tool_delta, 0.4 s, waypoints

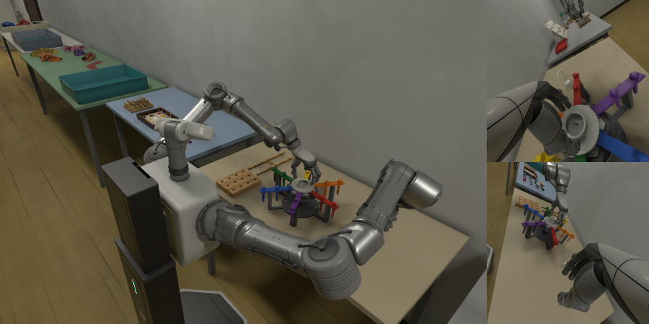R 434 705 784, 0 100 0, 0 0 100, 34, tips 14 26 134, 26 76 135, 7 75 136, -11 43 71. L 254 804 1170, -1 100 1, -88 -1 48, 65, tips 12 -11 134, 26 -91 135, 7 -93 135, -11 -44 71. Base. Camera 952, 0 52 85, 100 1 0

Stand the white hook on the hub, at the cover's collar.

R500500500500500500499t500500500m500500500r500500500 L495525435500500499498t500500500i500500500m500503500r501500499 B500500500
